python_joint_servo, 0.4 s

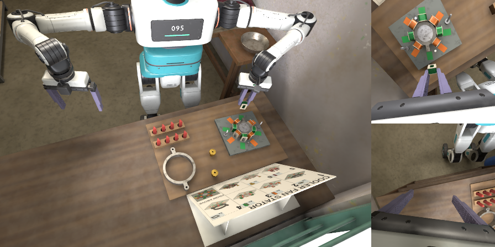R joints 113 81 -93 115 -78 106 -134, 359 -391 193, 0 0 -100, 18 98 0, 128. L joints 100 73 -100 129 -87 88 40, 341 296 90, -2 0 -100, -27 -96 1, 25. Torso joints 308. Base. Camera 898 -137 900, -50 15 -85, 17 98 8
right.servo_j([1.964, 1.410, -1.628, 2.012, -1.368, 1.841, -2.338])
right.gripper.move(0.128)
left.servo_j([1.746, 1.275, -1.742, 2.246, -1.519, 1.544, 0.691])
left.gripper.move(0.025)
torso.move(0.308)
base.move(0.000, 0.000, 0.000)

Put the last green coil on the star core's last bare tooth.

right.servo_j([1.965, 1.410, -1.628, 2.012, -1.367, 1.842, -2.338])
left.servo_j([1.744, 1.170, -1.711, 2.102, -1.492, 1.559, 0.666])
left.gripper.move(0.000)
